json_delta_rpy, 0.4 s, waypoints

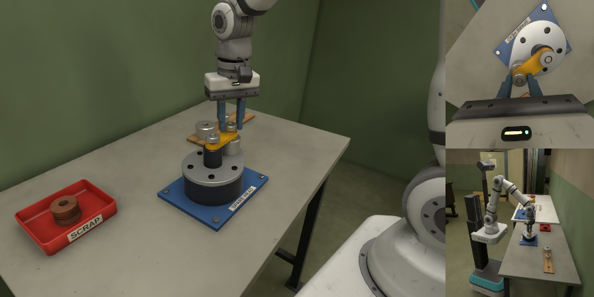R 486 1 153, 0 -1 -100, 40 92 -1, 32. Base. Camera 73 395 432, 64 -57 -52, -66 -75 2

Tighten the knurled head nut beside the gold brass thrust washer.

{"arm": {"position": {"x": -0.1, "y": -0.3, "z": -0.2}, "rotation": {"roll": 0.3, "pitch": -0.2, "yaw": 0.2}, "grip": 0.17}}
